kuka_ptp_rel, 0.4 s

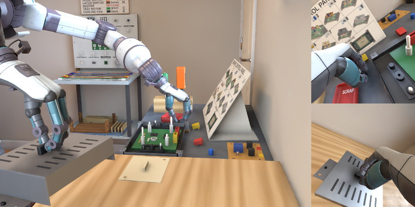R joints 78 97 -68 119 55 -52 57, 581 -578 203, 7 -1 -100, 94 -34 7, 4, tips 21 48 153, 33 72 154, 9 73 154. L joints 88 54 -93 101 34 -52 69, 760 260 -8, 4 0 -100, -100 -1 -4, 6, tips 22 -45 153, 34 -73 154, 9 -71 154. Torso joints 502. Base. Camera 910 -1203 448, -16 95 -25, 99 16 -2

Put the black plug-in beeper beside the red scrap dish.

R: PTP_REL {A1 -0.12, A2 -0.18, A3 -0.12, A4 -0.14, A5 -0.12, A6 0.00, A7 0.04}
R: GRIP(0.0)
L: PTP_REL {A1 -0.14, A2 -0.36, A3 -0.81, A4 -0.66, A5 -0.49, A6 0.68, A7 0.63}
L: GRIP(0.0)
SET_torso({t1 0.9})
